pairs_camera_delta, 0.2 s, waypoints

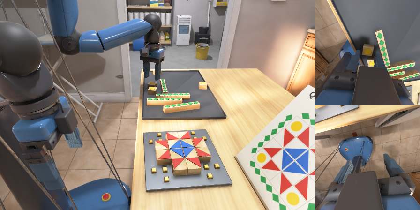R -185 112 385, 9 85 52, 2 52 -85, 94. L -24 -133 876, -2 85 52, 89 25 -38, 45. Base. Camera 406, 1 -85 -52

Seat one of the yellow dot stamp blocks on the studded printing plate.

R: position x=+0 y=+0 z=+0 | L: position x=+0 y=+8 z=+5 rotation rx=+0.0 ry=-0.5 rz=-0.6 | base forward=+0 left=+0 turn_left=+0.0
